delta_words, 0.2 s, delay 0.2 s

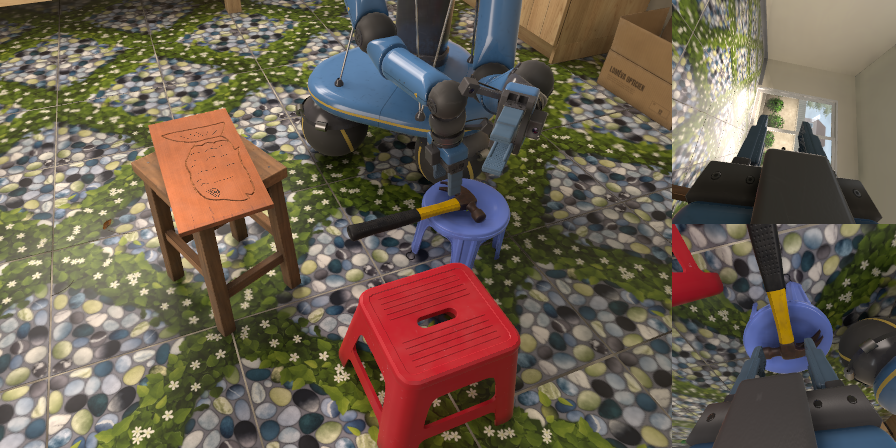R 256 734 887, 16 99 7, -36 -1 93, 56. L 234 430 586, -46 0 -89, 0 -100 0, 45. Camera 1004, 0 70 71, 100 0 0

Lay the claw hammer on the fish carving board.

R down 38 away 1 tipright 1 L right 0
